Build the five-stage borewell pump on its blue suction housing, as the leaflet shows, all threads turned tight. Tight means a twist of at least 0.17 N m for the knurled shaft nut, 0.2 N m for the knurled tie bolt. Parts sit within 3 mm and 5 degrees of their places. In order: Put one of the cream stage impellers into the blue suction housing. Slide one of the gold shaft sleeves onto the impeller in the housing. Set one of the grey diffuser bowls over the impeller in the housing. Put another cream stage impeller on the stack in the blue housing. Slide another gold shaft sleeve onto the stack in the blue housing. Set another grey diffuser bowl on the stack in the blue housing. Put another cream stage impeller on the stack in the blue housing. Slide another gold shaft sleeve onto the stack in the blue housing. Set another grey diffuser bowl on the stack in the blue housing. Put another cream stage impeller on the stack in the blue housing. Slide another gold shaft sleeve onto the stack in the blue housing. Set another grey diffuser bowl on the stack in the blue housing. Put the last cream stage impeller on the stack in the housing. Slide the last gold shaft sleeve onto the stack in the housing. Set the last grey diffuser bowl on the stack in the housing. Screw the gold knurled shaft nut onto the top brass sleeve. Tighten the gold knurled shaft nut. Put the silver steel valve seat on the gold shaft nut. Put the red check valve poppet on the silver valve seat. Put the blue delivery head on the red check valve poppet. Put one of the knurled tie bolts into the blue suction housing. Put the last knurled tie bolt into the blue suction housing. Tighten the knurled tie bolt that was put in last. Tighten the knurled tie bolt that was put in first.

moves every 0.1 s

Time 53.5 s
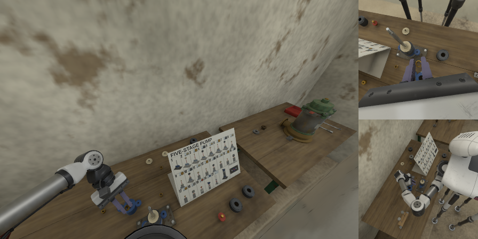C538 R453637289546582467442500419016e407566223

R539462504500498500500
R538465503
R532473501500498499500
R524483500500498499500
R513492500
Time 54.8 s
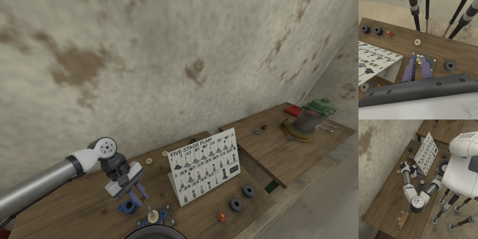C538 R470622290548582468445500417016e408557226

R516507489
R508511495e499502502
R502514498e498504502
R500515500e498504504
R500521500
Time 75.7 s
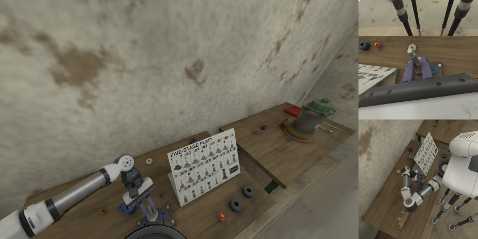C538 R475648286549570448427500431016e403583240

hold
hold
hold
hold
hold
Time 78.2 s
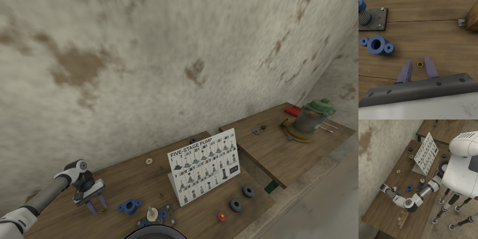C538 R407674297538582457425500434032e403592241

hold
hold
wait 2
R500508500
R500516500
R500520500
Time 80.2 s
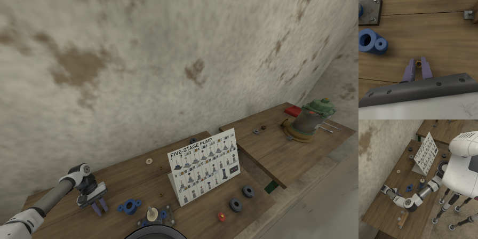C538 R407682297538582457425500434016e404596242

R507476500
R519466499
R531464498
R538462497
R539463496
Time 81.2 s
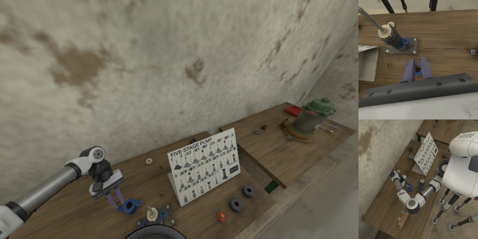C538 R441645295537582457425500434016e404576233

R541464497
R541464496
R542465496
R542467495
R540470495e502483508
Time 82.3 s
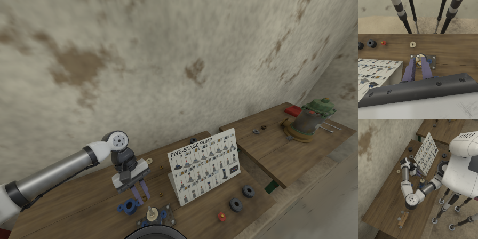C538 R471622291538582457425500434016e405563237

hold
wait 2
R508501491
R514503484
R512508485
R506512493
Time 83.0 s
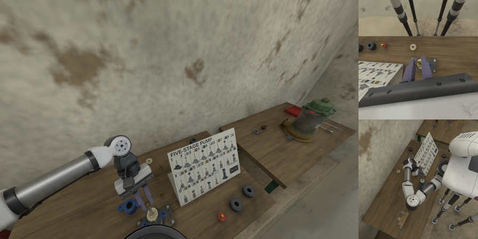C538 R474624287538582457425500434016e405563235

R502515498
R500516500
R500523500e498508504
R500531500
R500535500
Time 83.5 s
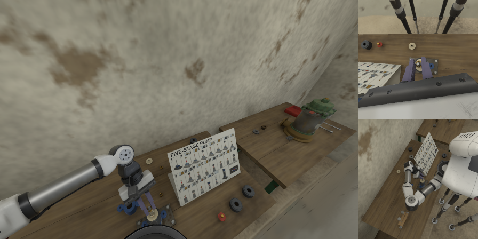C538 R475635286538582457425500434016e404568237

R500533500
R500524500
R500514500
R500506500
hold
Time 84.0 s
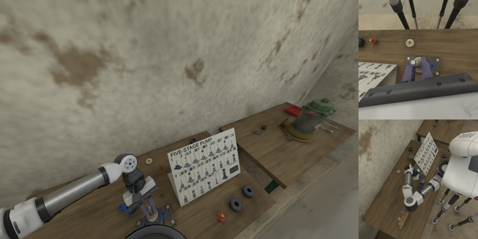C538 R475645286538582457425500434016e403574239

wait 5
R500500500
hold
hold
hold
R500500500500500500516
hold
hold
hold
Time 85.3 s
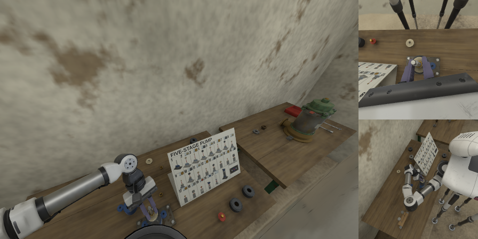C538 R475645286538582457425500434028e403574239

hold
hold
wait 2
R493493509
R486488521500498500500
R487491538500494500500
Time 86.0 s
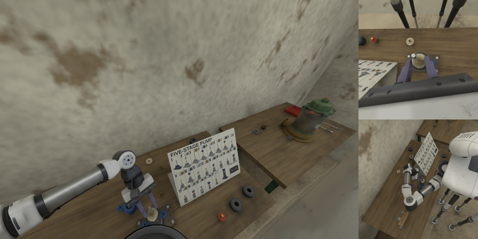C538 R472643290538582457425500433032e403573240

R494499551500489500500
R504503559500486500500
R511503560500484501500
R518503558500483501500
R521503558501482500540e507504540
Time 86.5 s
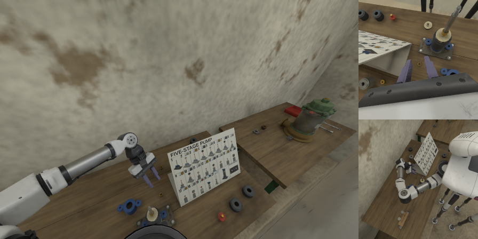C538 R474643318547582467443499418032e404577259

R524505557501482500540
R525506556501482500540
R527507555500481500533
R528508555501481500500
R530510554501481500500
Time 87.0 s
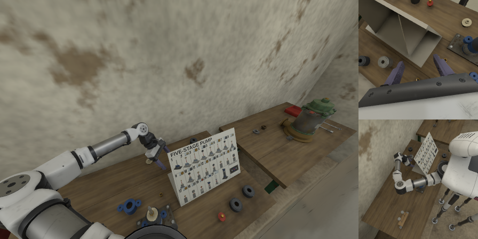C538 R487645346555582483472499404075e410580279

R531512553501481501500
R531514552500482501500
R531515551501482500500
R532516550501483500500e525504536
R532517549501483500500
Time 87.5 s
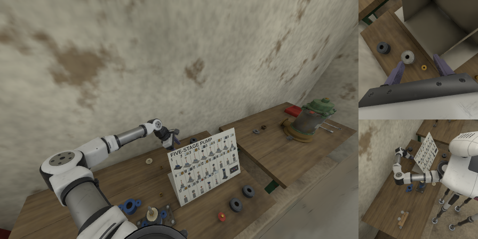C538 R503652373558582501503499400075e420583299

R533518549501484501500
R532520548501485500500
R533521547501486500500
R532522546501488500500
R533521546501490501500
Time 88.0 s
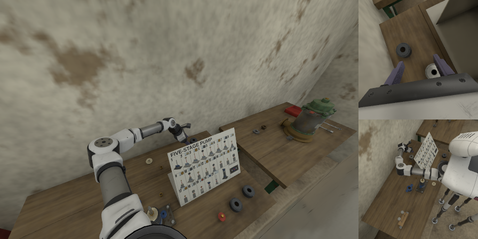C538 R519661397556582515527499404075e438588316

R531521544501491501500
R525517535501493500500
R517512525501496500500
R508506513
R504502505
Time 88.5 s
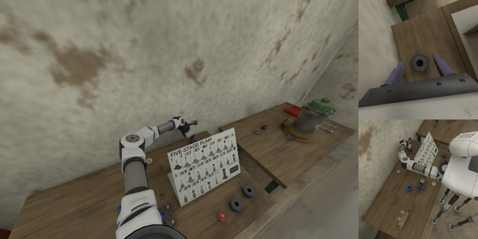C538 R530669413554582520536500407075e455594326

R500500501500499500500
hold
hold
hold
hold
R500511500
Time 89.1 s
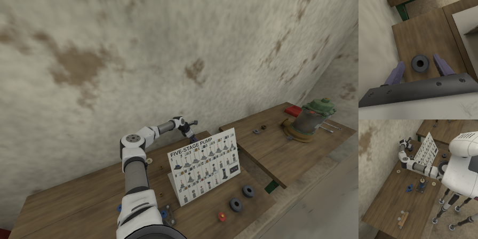C538 R530669413553582521537500407075e455594326

R501522500
R502527500
R501523500
R500514499
hold
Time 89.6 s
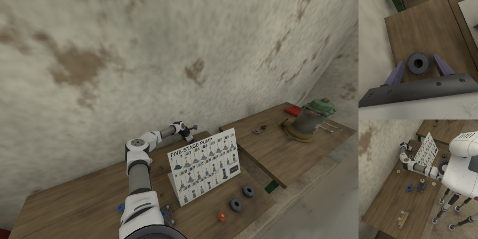C538 R530679413554582521537500407075e458601326

hold
R501500500500500500460
R501500500500500500460
R500500500500500500460
hold
R500500500500500500460
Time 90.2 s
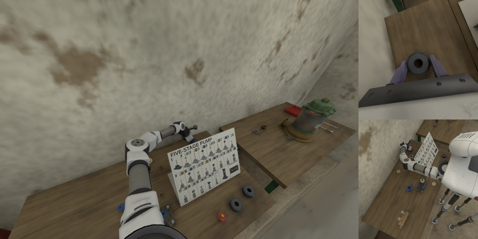C538 R530679413553582521537500407056e458601326

R500500500500500500490
R500500500500500500490
R500500500500500500490
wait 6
R500490498500501500500
R500480494
R500474481500503500500
R501475466500504500500
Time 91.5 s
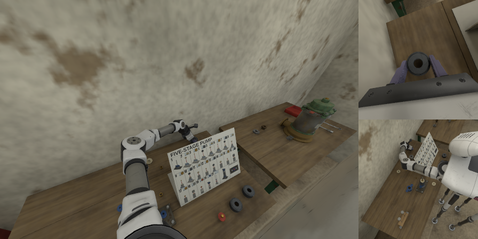C538 R530674411554582520536500407056e454596325

R501475457500505500500e468470486
R501475455500505500500e471468486
R501477456499505500500
R501480458499504500500
R501484467499503500500
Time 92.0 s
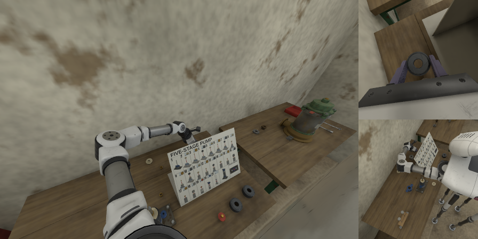C538 R531661388555582516528500404056e440582318

R500489477500502499500
R500494489500502499500
hold
hold
hold
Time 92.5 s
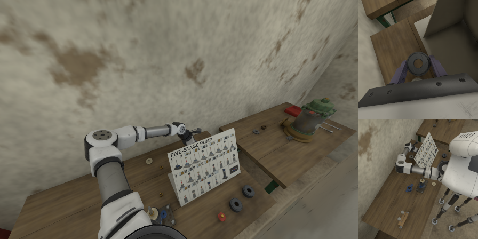C538 R531658382556582515525500403056e436579315

hold
B500503500
B500508500
B500514500
B500520500
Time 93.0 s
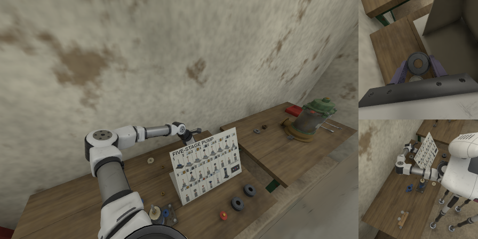C538 R531658382556582515525500403056e437579316

B499525500
B499530499
B499534499
B500538499
B500541500
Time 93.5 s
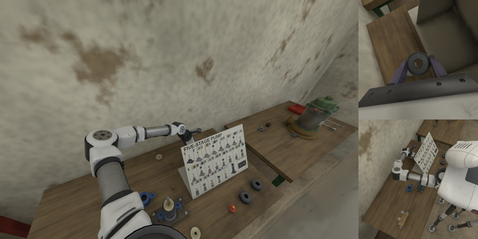C538 R531658382556582515525500403056e438579316

B499543500
B499545500
B499545499
B499545499
B499543500
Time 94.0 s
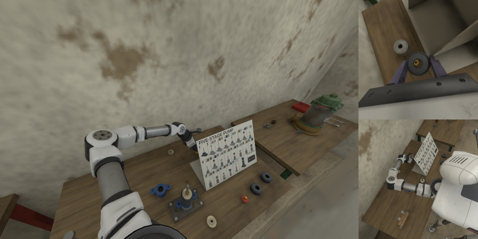C538 R531658382556582515525500403056e439579316

B499541500
B500539500
B500536499
B500531499
B499526500
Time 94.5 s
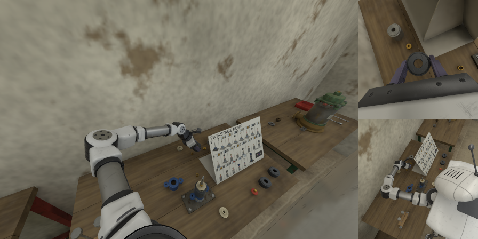C538 R531658382556582515525500403056e438579316

R501500500 B499521500
B500516500
B500511500
hold
hold
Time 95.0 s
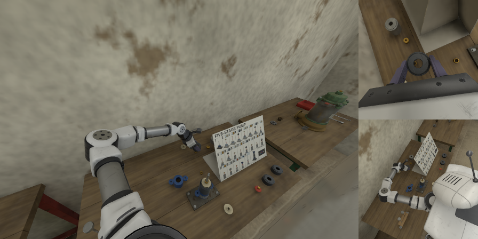C538 R531658382556582515525500403056e437579315

hold
hold
hold
hold
R501491491500501500500
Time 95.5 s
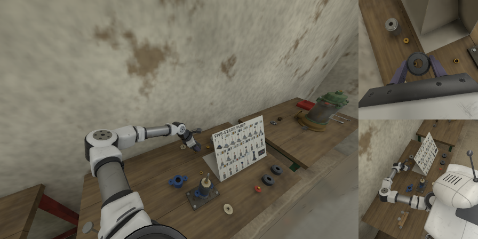C538 R531658382556582515525500403056e436579315

R501481481500502500500
R501470471500504500500
R502466464500505500500
R502464459499506500500
R502465457499507500500
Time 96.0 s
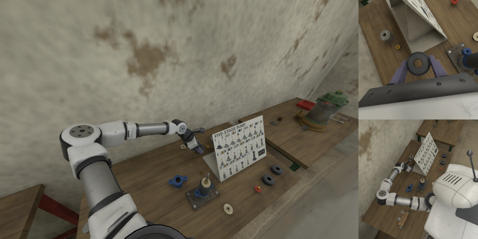C538 R532643365556582510518500402056e431567309

R502466456499508500500
R502467456500509500500
R502467455500509499500
R501467455499509499500
R501468454499509500500
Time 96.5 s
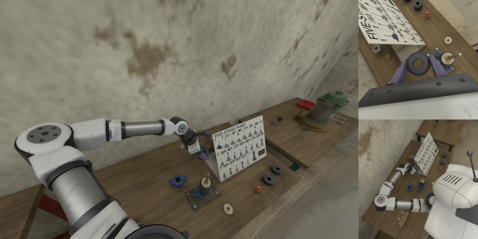C538 R533626342557582502503500400056e424558298

R501471453499510500500
R501480451500510500500
R500490452500510500500
R500500461499508500500
R500505473499506499500
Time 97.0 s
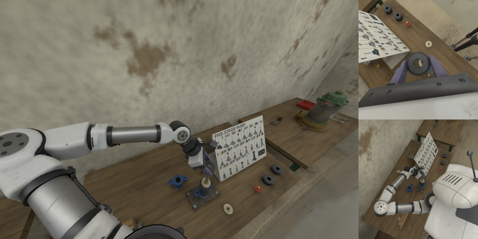C538 R533620320557582493487500401056e419554288

R500505486
hold
R500500500
hold
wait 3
R503509502
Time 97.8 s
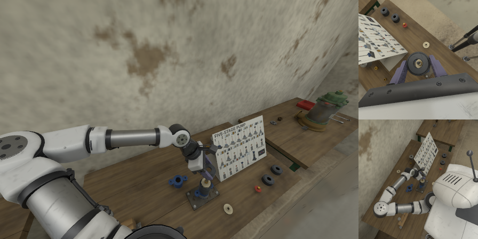C538 R533621317557582492486500401056e418555287

R506520504
R505532504e510504516
R502539502e507506514
R500543500e506511514
R499541499e505514513
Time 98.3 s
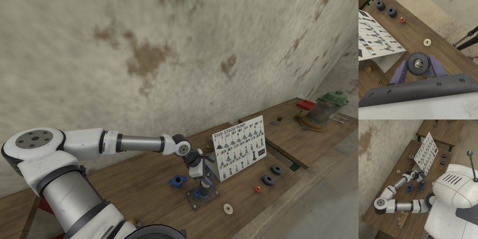C538 R535637319557582492486500401056e421559294

R500532499500500501500e505512512
R500522500e504508509
R500514500e503505506
R499510500e502504503
R500505500e502502502
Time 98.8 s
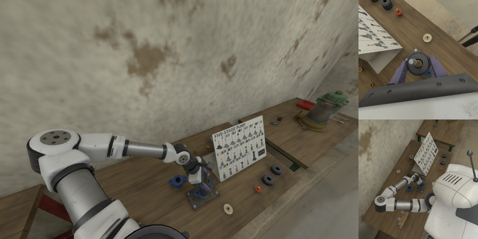C538 R535648318557582492486500401056e423563299

R500502500e499501500
Re499501500
hold
hold
hold
R500500500500500500500
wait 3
R500500500500500500516
hold
hold
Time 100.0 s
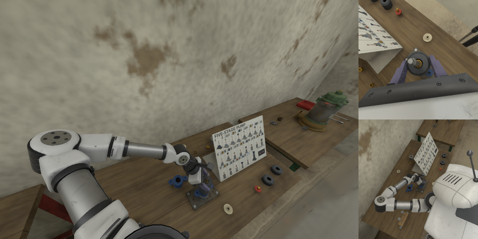C538 R535648319557582492486500401056e423564298

hold
hold
hold
hold
hold
R491493502
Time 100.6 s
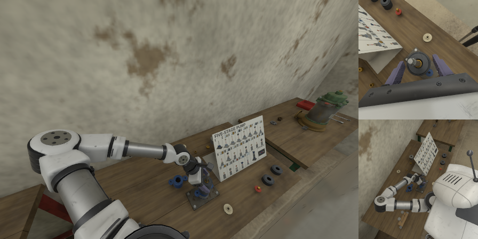C538 R535648319557582492486500401072e423564298

R480485505
R470483516
R467486527
R469497539499498500500
R475507545499496500500
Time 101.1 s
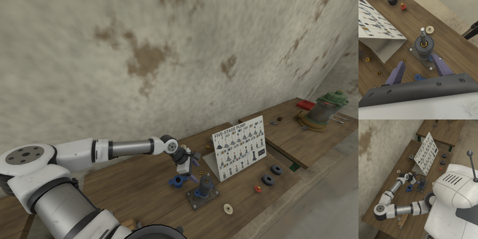C538 R521642329557582492487500401072e415567287

R482515548500495500500
R488519549501495500462
R491522549501494500500
R493523549500494501500
R495523550500494501500
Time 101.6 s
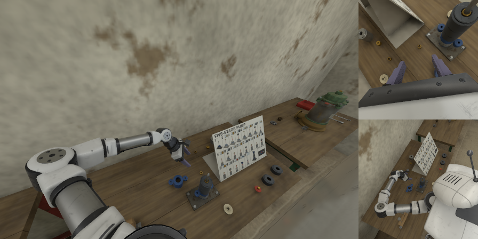C538 R514652353558582497496500400061e418577295

R496523550500495501500
R497523550501495500500
R497522550501495500500
R497522550501494500500
R497522550501495501500
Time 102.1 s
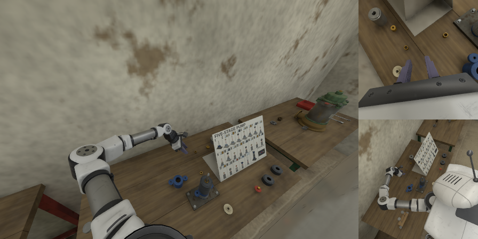C538 R512663379558582502505499400034e428589307

R496522549501495501500
R495520546501496500500
R494516537500497500500
R495511526500498500500
R497505513
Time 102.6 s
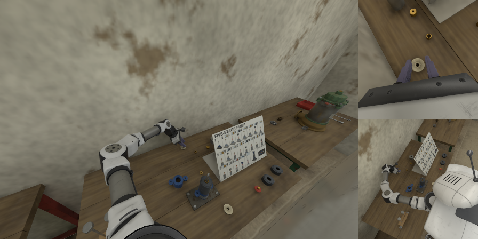C538 R510672398557582505510499401034e441598317

R499502504
hold
hold
hold
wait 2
R501507501
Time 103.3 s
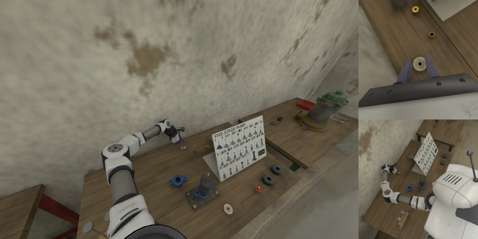C538 R509673400557582506511500401034e441598317

R501515501
R501518500
R501514500
R501508499
hold
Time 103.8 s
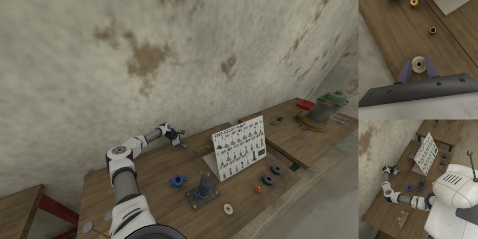C538 R510680400557582506511500401034e443602318

hold
R500500500501500500466
hold
hold
hold
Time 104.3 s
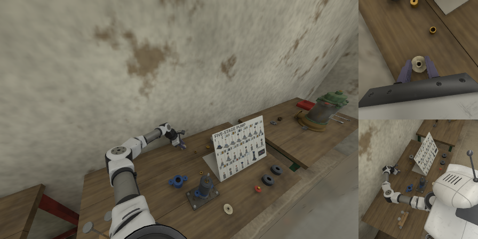C538 R510680400557582507511500401030e443602317

hold
hold
hold
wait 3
R501489498500501500500
R503478493500503500500
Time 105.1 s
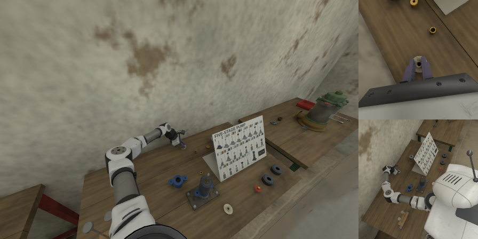C538 R510679400557582506511500401017e443602317

R507469480500509500500e488478497
R511468466499515500500
R513466459499518500500
R513466457499519500500
R512465457499519500500
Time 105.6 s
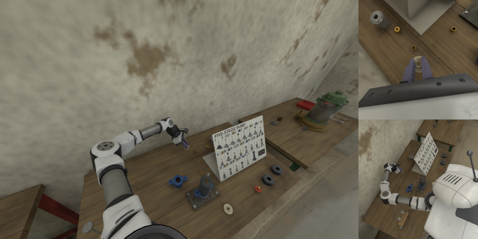C538 R515662384557582493487500401017e436591314

R512465457499519500500
R512465457499519499500
R511466457499519499500
R510466457500519500500
R510466457500519500500
